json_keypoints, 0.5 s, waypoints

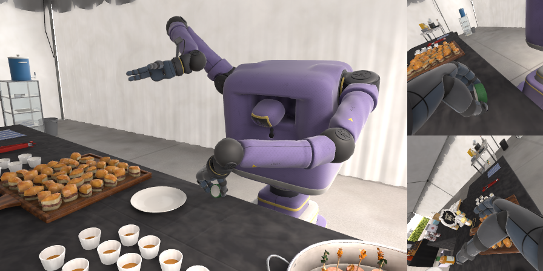R 522 -327 393, 99 3 -12, -1 -95 -32, 83, tips 17 -11 104, 26 92 107, 7 92 107. L 516 -23 62, -37 0 -93, 6 100 -2, 36, tips 16 -11 106, 26 -63 107, 7 -63 107. Camera 1151 413 429, -77 -58 -25, -61 79 1
{"right": {"points": [402.7, -329.7, 407.0, 522.4, -277.9, 409.4, 521.3, -375.2, 376.9], "thumb": [16.7, -10.8, 104.2], "index": [26.3, 91.7, 106.6], "middle": [7.2, 91.7, 106.6]}, "left": {"points": [561.0, -23.2, 173.6, 518.2, 5.1, 61.6, 514.7, -51.3, 62.9], "thumb": [16.5, -10.6, 105.8], "index": [26.3, -62.7, 107.2], "middle": [7.2, -62.6, 107.2]}}

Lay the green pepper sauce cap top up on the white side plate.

{"right": {"points": [402.3, -330.1, 406.6, 522.0, -278.2, 409.1, 520.9, -375.5, 376.6]}, "left": {"points": [537.6, -88.8, 198.2, 556.6, -75.6, 78.7, 550.4, -115.9, 80.3], "thumb": [16.5, -15.4, 105.8], "index": [26.3, -58.3, 106.1], "middle": [7.2, -59.3, 106.1]}}
